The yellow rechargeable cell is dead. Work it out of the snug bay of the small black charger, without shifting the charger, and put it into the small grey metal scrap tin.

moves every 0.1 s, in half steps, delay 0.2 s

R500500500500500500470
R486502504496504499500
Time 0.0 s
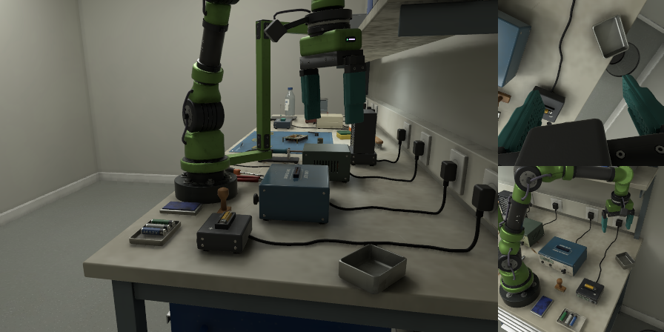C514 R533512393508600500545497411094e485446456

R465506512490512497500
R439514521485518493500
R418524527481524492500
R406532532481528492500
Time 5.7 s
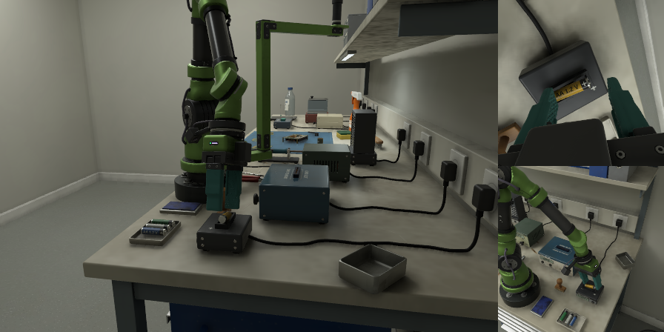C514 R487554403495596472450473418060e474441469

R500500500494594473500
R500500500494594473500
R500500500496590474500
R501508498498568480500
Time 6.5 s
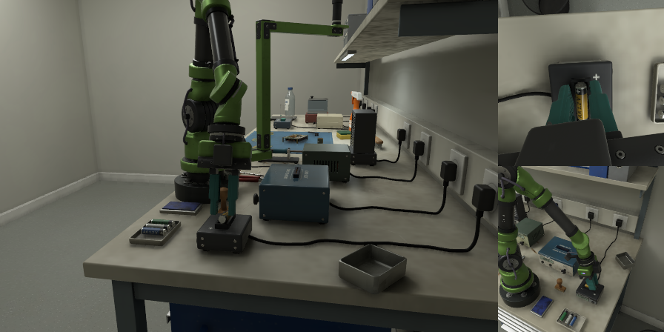C514 R486557403495596473400497508022e476442467

R501506498501506498500
hold
R500502500
hold
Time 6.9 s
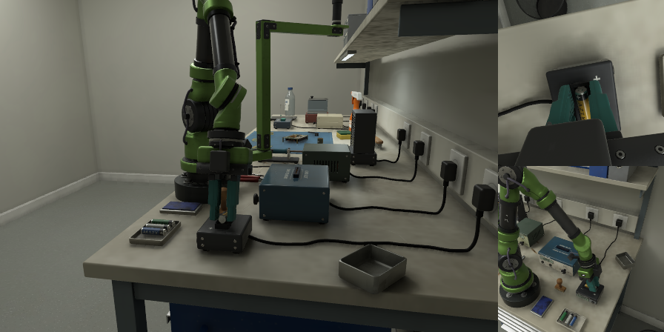C514 R487559402495597475402500519022e478443464

R500502500500500500488
hold
hold
hold
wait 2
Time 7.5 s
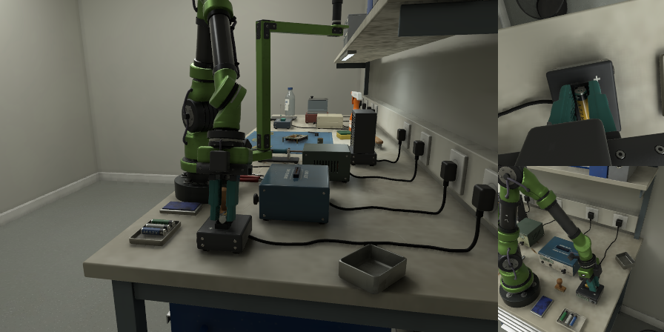C514 R486559402495597475402500519013e478443464

hold
R500502500500498500496
R500502500500498500504
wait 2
R500498500
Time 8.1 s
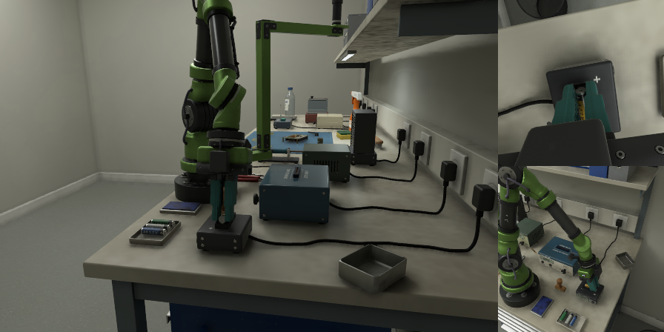C514 R486559402495597475402500518013e478443464

R500490500
R501480498
R504470495499502497500
R518462489498508493500
R538460480496514486500
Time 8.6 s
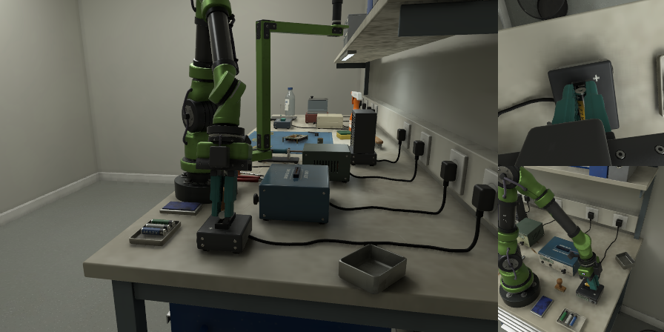C514 R487555401496597474402501519013e476442467

R562464469497518482500
R581468460499520483500
R589478456502520486500
R591488457505518489500
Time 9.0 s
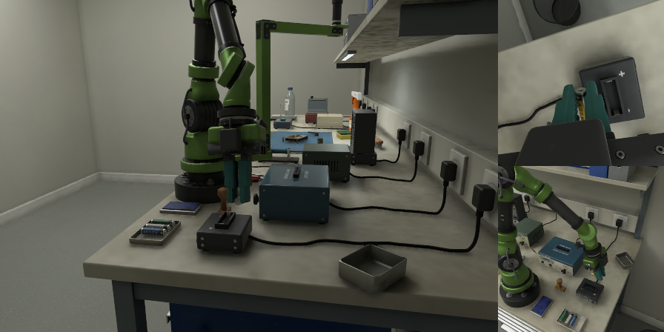C514 R497548396502596473405511529013e475442469

R593496457507518492500
R591504457506518494500
R591512457508516496500
R589518456511516497500
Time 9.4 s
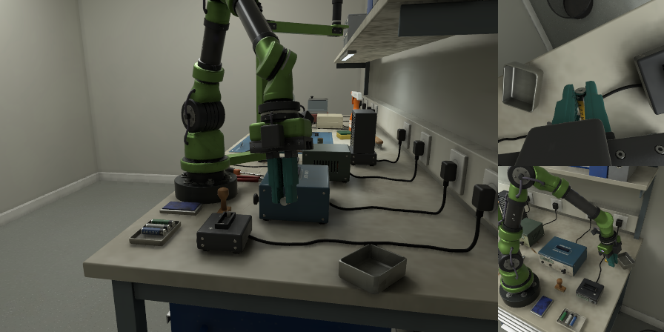C514 R519546386505597477412515544013e488447458

R586528460513518500500
R579538462514520502500
R564544469515520505500
R549546477515518507500
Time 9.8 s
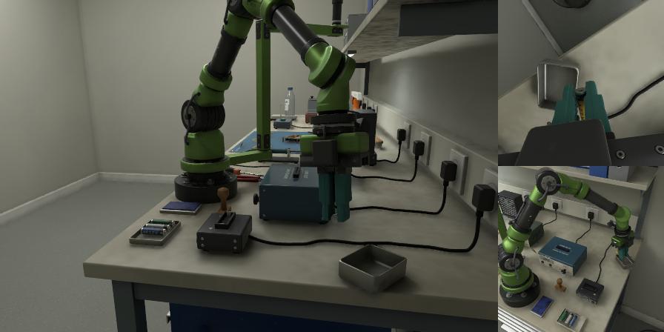C514 R536550378503599485418511556013e499455449

R532538485511514505500
R516528490509508505500
R506514495
hold
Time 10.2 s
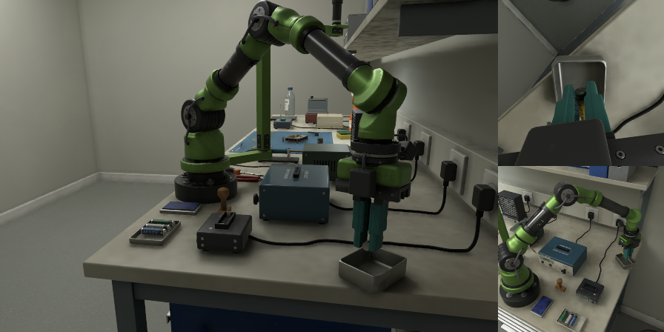C514 R545559374497600495425501566013e511469439

hold
R500500500500502500500
hold
R498500499500500500500
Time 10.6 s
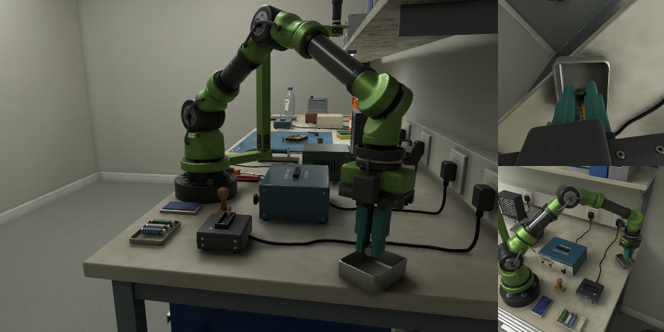C514 R546560374497600496426500567013e512471437

R498502499
R499512497
R499526497500502500500
R499534497
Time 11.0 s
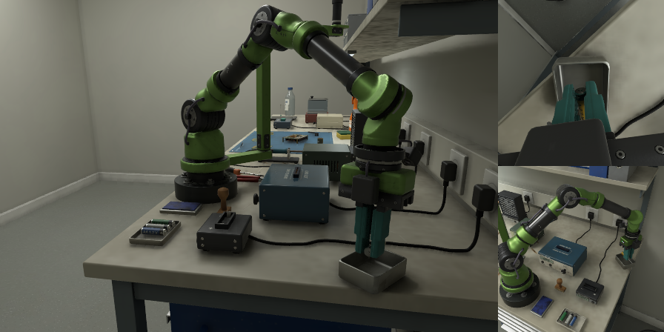C514 R545561373497600496426500567013e512471437

R498536499
R500528500
R500518500500500500510
R500508500500500500508
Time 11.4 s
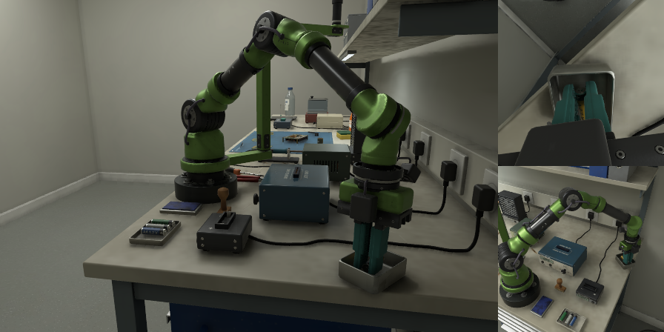C514 R545569373496600496426500567013e513475435

R500502500
hold
hold
hold
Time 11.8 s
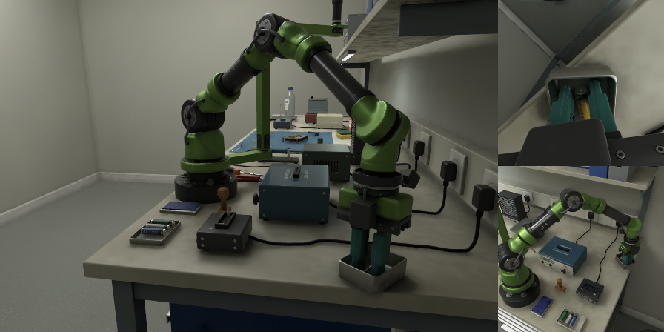C514 R545570373496600496426500567021e513475435

R500486500
R500468500
R499444502497500497500
R497428503492500493539
R493418510487500488500
R491418516482500484500
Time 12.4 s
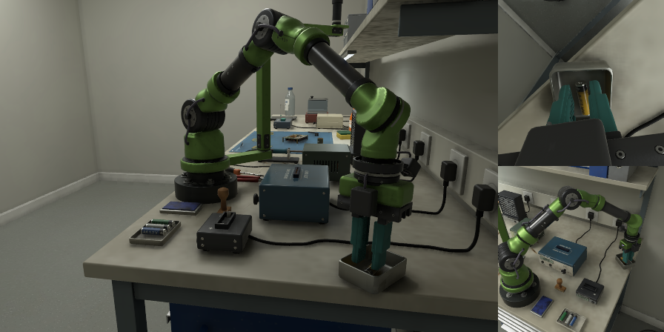C514 R545563373497600495426501567021e512472437

R489432515483498486500
R490454514486500490500
R495476509494500494500
hold
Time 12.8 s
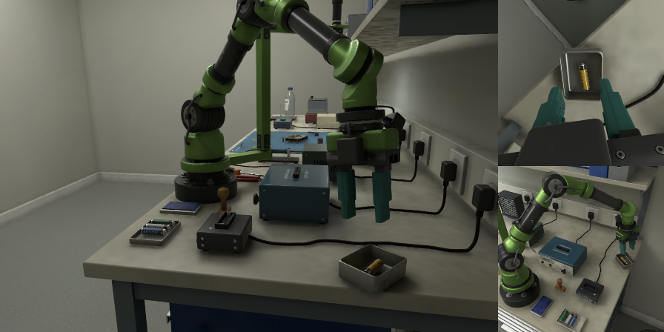C514 R543546376508598484427517566051e503458447

hold
hold
hold
hold
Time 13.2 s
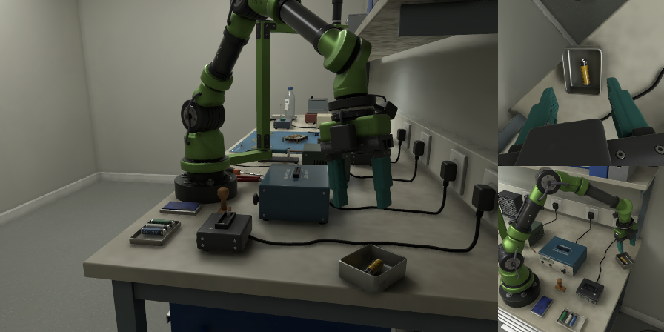C514 R543543377510598481427521565060e501455450

hold
hold
hold
hold
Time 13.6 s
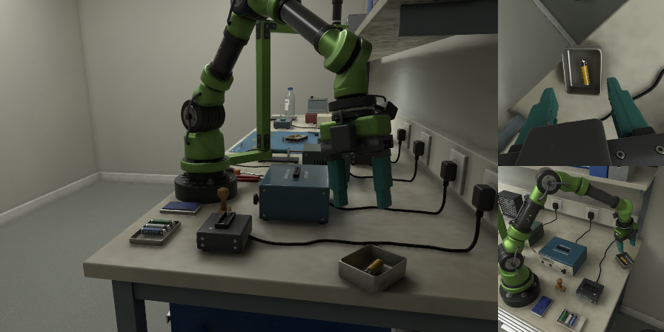C514 R543543377510598481427520565060e501455450

hold
hold
hold
hold
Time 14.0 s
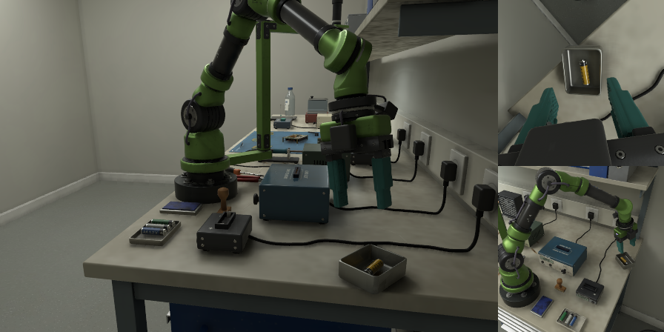C514 R543543377510598481427520565060e501455450

done
